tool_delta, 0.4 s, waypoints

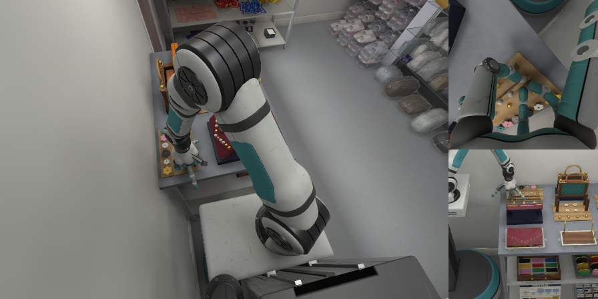R -157 795 381, 0 100 0, -100 0 -5, 19, tips 0 -18 133, 113 -37 129, 10 14 133, -10 14 133, -113 -37 129. Base. Head -12 60. Camera 824, 0 87 50, 100 0 0

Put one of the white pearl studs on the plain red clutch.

R499500511500499501501t500499499i500500500m500500500r500499500l500500500 B500500500
